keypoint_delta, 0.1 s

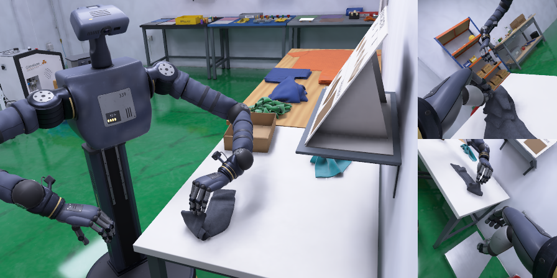R -362 668 832, 17 98 2, 98 -17 13, 52, tips 15 13 125, 21 80 125, 4 80 125, -13 81 122, -27 83 109. L -98 695 980, -44 83 -34, 66 56 51, 0, tips 14 -43 124, 22 -50 125, 4 -49 126, -13 -47 122, -28 -49 109. Base. Camera 1575, -3 42 91, 100 8 0

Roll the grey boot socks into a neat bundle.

R500500500504499500495501499t500500500i500500500m500500500r500500500l500500500 L506505506484488487486485489t501488496i499507497m501505497r500499499l500500500 B500500500
